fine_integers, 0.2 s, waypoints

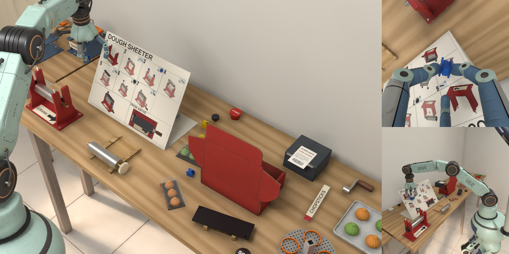R 615 -126 1078, 0 0 -100, 97 -26 0, 47, tips 0 -17 146, 13 9 146, -53 31 147. Base. Camera -798 -595 2076, 73 5 -69, 6 -100 0
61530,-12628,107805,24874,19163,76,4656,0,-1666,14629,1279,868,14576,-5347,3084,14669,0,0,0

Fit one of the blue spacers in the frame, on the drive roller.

61499,-12515,107831,24873,19162,88,3180,0,-788,14237,413,-97,14054,-5300,3110,14648,1010,-1218,864
